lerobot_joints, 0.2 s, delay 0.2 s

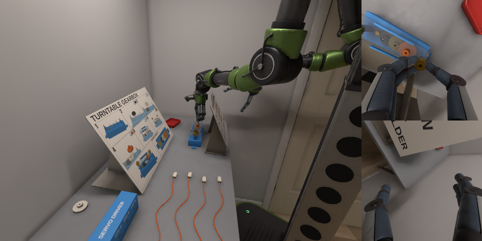R joints -15 -31 120 0 -83 0, 356 -147 182, 68 19 -71, 68 18 71, 126, tips 0 -75 146, 12 74 147, -12 74 147. L joints -23 -2 84 13 -44 160, 468 40 95, 0 0 -100, 81 -59 0, 14, tips 0 15 144, 12 -16 146, -12 -16 146. Torso joints 837. Base. Camera -22 749 443, 61 -69 -39, -75 -66 1
{"right_j1.pos": -14.9, "right_j2.pos": -31.4, "right_j3.pos": 119.6, "right_j4.pos": 0.2, "right_j5.pos": -83.2, "right_j6.pos": -0.2, "right_grip.pos": 100, "right_thumb_x.pos": 0.0, "right_thumb_y.pos": -74.9, "right_thumb_z.pos": 145.6, "right_index_x.pos": 11.5, "right_index_y.pos": 73.6, "right_index_z.pos": 146.7, "right_middle_x.pos": -11.5, "right_middle_y.pos": 73.7, "right_middle_z.pos": 146.7, "left_j1.pos": -22.8, "left_j2.pos": -2.0, "left_j3.pos": 84.1, "left_j4.pos": 12.5, "left_j5.pos": -43.6, "left_j6.pos": 160.4, "left_grip.pos": 11, "left_thumb_x.pos": 0.0, "left_thumb_y.pos": 15.3, "left_thumb_z.pos": 144.3, "left_index_x.pos": 11.5, "left_index_y.pos": -16.1, "left_index_z.pos": 146.2, "left_middle_x.pos": -11.5, "left_middle_y.pos": -15.5, "left_middle_z.pos": 146.1, "t1.pos": 836.8, "forward.pos": 0.0, "left.pos": 0.0, "turn_left.pos": 0.0}

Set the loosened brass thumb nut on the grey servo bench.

{"right_j1.pos": -14.9, "right_j2.pos": -31.4, "right_j3.pos": 119.6, "right_j4.pos": 0.2, "right_j5.pos": -83.2, "right_j6.pos": -0.2, "right_grip.pos": 100, "right_thumb_x.pos": 0.0, "right_thumb_y.pos": -74.8, "right_thumb_z.pos": 145.6, "right_index_x.pos": 11.5, "right_index_y.pos": 73.6, "right_index_z.pos": 146.8, "right_middle_x.pos": -11.5, "right_middle_y.pos": 73.6, "right_middle_z.pos": 146.8, "left_j1.pos": -22.8, "left_j2.pos": -2.1, "left_j3.pos": 84.6, "left_j4.pos": 12.5, "left_j5.pos": -44.1, "left_j6.pos": 160.4, "left_grip.pos": 0, "left_thumb_x.pos": 0.0, "left_thumb_y.pos": 4.7, "left_thumb_z.pos": 139.9, "left_index_x.pos": 11.5, "left_index_y.pos": -7.2, "left_index_z.pos": 142.6, "left_middle_x.pos": -11.5, "left_middle_y.pos": -7.3, "left_middle_z.pos": 143.3, "t1.pos": 836.8, "forward.pos": 0.1, "left.pos": -0.2, "turn_left.pos": 0.0}
